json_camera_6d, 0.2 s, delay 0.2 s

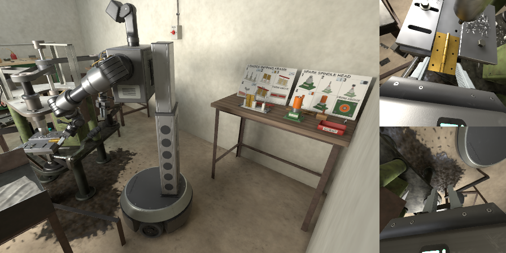R -652 -77 1462, -8 94 34, 83 25 -49, 26. L -884 96 1334, -68 69 25, -12 -44 89, 62. Base. Camera 1330, 0 -90 -44
{"right": {"position": [-0.652, -0.077, 1.462], "rotation": [0.549, -0.242, 0.800, 0.832, 0.253, -0.494], "gripper": 0.026}, "left": {"position": [-0.884, 0.096, 1.334], "rotation": [-0.724, -0.577, -0.379, -0.121, -0.435, 0.892], "gripper": 0.062}, "base": [0.000, 0.000, 0.000]}

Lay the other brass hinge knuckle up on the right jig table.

{"right": {"position": [-0.653, -0.077, 1.462], "rotation": [0.548, -0.242, 0.800, 0.832, 0.253, -0.494], "gripper": 0.064}, "left": {"position": [-0.884, 0.097, 1.334], "rotation": [-0.724, -0.577, -0.379, -0.121, -0.435, 0.892], "gripper": 0.077}, "base": [0.000, 0.000, 0.000]}
